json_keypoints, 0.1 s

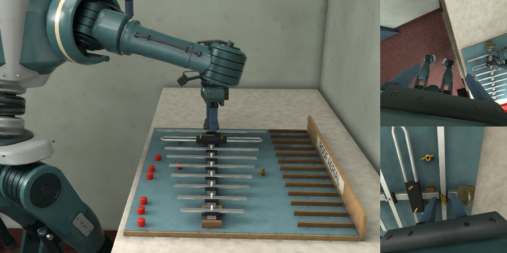R 405 -327 58, 0 0 -100, 72 69 0, 34. L 352 -10 337, 0 0 -100, 0 -100 0, 110. Base. Camera -775 -1076 564, 77 54 -34, 57 -82 0
{"right": {"points": [404.8, -326.2, 177.7, 385.4, -345.4, 57.8, 424.2, -308.0, 57.7]}, "left": {"points": [352.2, -9.7, 456.6, 352.2, -74.8, 336.6, 352.1, 55.2, 336.5]}, "base": [0.0, 0.0, 0.000]}

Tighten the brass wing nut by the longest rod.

{"right": {"points": [404.7, -326.0, 177.6, 400.7, -335.6, 57.7, 409.0, -317.4, 57.6]}, "left": {"points": [352.2, -9.8, 456.6, 352.1, -74.9, 336.6, 352.1, 55.1, 336.5]}}
